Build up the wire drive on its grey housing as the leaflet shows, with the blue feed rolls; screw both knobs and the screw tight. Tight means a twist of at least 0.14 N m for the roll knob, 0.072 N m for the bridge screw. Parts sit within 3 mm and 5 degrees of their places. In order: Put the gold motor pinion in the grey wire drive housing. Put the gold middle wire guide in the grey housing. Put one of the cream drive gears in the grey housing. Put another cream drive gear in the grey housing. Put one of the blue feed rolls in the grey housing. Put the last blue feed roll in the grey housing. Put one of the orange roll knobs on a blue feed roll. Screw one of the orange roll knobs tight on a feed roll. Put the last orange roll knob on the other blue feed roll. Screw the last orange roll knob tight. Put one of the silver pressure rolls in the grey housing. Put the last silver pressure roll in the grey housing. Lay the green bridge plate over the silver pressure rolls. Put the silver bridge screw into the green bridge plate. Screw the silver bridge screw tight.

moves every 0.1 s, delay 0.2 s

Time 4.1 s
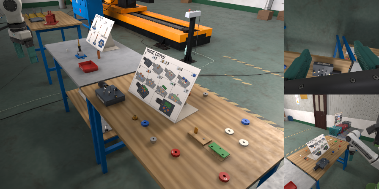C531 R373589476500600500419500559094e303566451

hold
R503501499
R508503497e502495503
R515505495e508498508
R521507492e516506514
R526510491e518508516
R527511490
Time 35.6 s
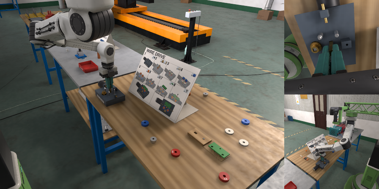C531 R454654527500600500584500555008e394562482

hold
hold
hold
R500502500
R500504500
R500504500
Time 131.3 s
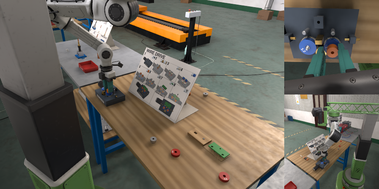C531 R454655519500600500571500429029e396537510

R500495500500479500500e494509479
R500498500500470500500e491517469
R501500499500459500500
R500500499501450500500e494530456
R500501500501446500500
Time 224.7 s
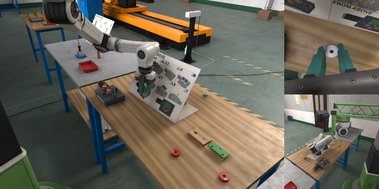C531 R503646499500600499589499454028e437590554

R460500538
R458500535500499500500
R455500532
R453500530
R452501526
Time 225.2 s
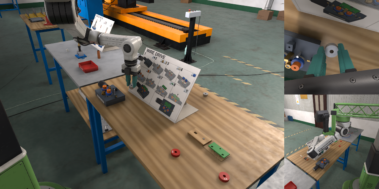C531 R483646520501600500589499454028e406581560

R453501523
R459501518
R466502514
R476503509500499501500
R485503506
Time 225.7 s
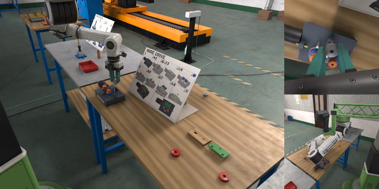C531 R459647533501600500589499455028e379570556

R493502503
hold
hold
hold
R501505500
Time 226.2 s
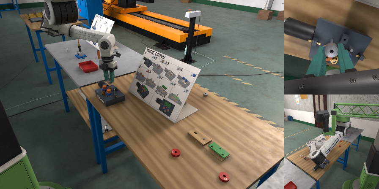C531 R453648535500600500589500455028e376568554

R501509500
R501508500
R500505500
R500504500
R500503500
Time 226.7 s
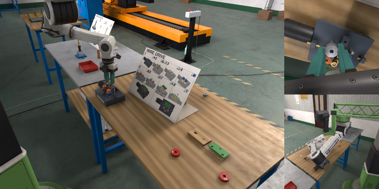C531 R454651535500600500589500455028e376570554

hold
hold
hold
R500504500
R500509500
R500511499
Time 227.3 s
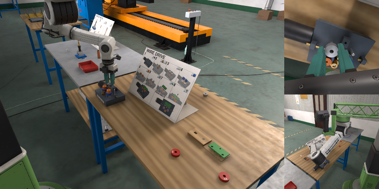C531 R454652535500600500589500455028e376571554

R500510499
R500506500
R500503500500501500515
R500500500500501500506
hold
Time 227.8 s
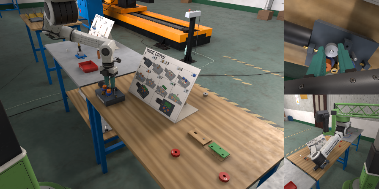C531 R454657535500600500589500455028e377573553

hold
hold
hold
hold
hold
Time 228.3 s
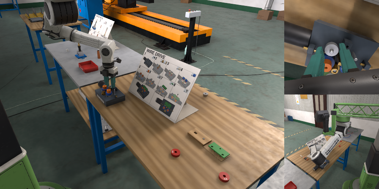C531 R454657535500600500589500455034e377573553

R500496499
R500491499500500500510
R500485500
R501481500500499500500e498495501
R502475499500495500500
R504471498500490500500
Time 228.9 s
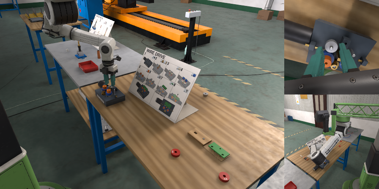C531 R454651535500600500589500455034e376570554

R507467497500486500500
R510466494500483500500
R514466493500482500500
R518467492500482500500
R521468491500482500500
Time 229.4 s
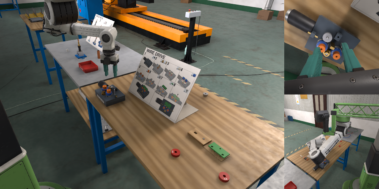C531 R458634533500600500598500480044e379569556

R522470491500481500500
R524472491500481500500e537493517
R527473492500481500500e541483521
R529475494500482500500e542476521
R530476496500482500500e543478516
